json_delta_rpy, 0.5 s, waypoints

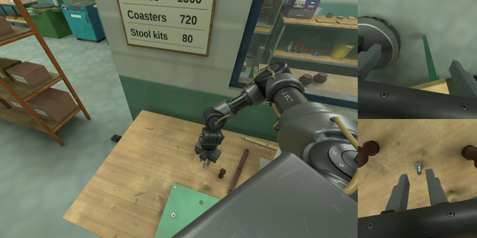R 373 -353 59, 0 0 -100, -93 -36 0, 28. L 330 450 162, 0 0 -100, 99 13 0, 110. Base. Camera 118 -42 766, 59 -36 -72, -52 -85 0

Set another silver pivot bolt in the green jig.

{"right": {"position": {"x": -2.3, "y": -0.3, "z": -32.6}, "rotation": {"roll": -0.1, "pitch": -0.2, "yaw": 0.0}}, "left": {"position": {"x": 0.1, "y": 0.1, "z": 0.0}}, "base": {"forward": 0.1, "left": 0.0, "turn_left": 0.0}}
